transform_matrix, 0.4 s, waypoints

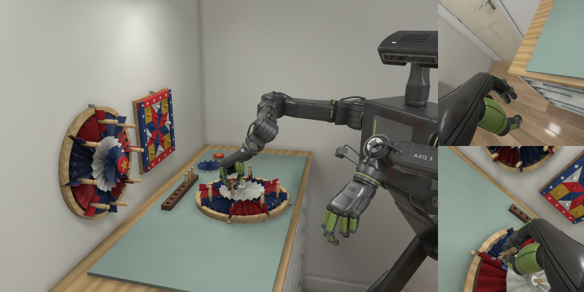R 540 -198 978, 1 0 -100, 82 -58 1, 3, tips 15 37 124, 24 55 126, 6 56 125, -10 43 56, -22 42 51. L 419 222 1007, 1 0 -100, -97 -25 -1, 30, tips 15 -24 124, 24 -69 126, 6 -69 125, -10 -40 66, -22 -39 59. Base. Camera 926 898 1511, -28 -90 -32, -95 31 -3
right matrix: 0.576 0.818 0.007 0.540 0.818 -0.576 -0.003 -0.198 0.002 0.007 -1.000 0.978; gripper: 0.003; thumb: 0.015 0.037 0.124; index: 0.024 0.055 0.126; middle: 0.006 0.056 0.125; ring: -0.010 0.043 0.056; little: -0.022 0.042 0.051
left matrix: 0.253 -0.967 0.009 0.419 -0.967 -0.253 0.005 0.222 -0.002 -0.010 -1.000 1.007; gripper: 0.030; thumb: 0.015 -0.024 0.124; index: 0.024 -0.069 0.126; middle: 0.006 -0.069 0.125; ring: -0.010 -0.040 0.066; little: -0.022 -0.039 0.059
base: 0.000 0.000 0.000

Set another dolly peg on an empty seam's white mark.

right matrix: 0.575 0.818 0.004 0.538 0.818 -0.575 0.002 -0.193 0.004 0.003 -1.000 0.968; gripper: 0.000; thumb: 0.017 0.048 0.121; index: 0.022 0.047 0.123; middle: 0.005 0.051 0.123; ring: -0.011 0.043 0.056; little: -0.021 0.041 0.051
left matrix: 0.253 -0.967 0.009 0.419 -0.967 -0.253 0.006 0.221 -0.003 -0.010 -1.000 1.007; thumb: 0.015 -0.025 0.124; ring: -0.010 -0.040 0.065; little: -0.021 -0.039 0.059
